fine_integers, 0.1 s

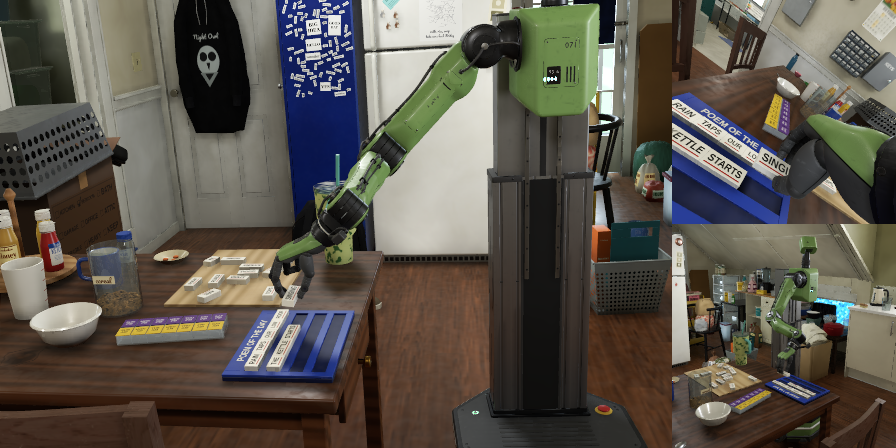R 385 -615 86, -2 -14 -99, -8 -99 14, 21, tips 14 29 124, 23 65 125, 6 65 125, -10 43 56. Base. Camera 1810 -369 653, -96 -9 -28, -8 99 -7
38458,-61472,8645,29947,-1206,-284,2146,1439,2893,12425,2343,6531,12517,627,6547,12492,-1008,4338,5603,0,0,0

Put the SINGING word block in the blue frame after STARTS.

37883,-60764,5949,30255,-908,-118,685,1506,4112,12120,2264,5977,12333,578,5897,12237,-1008,4346,5606,0,0,4
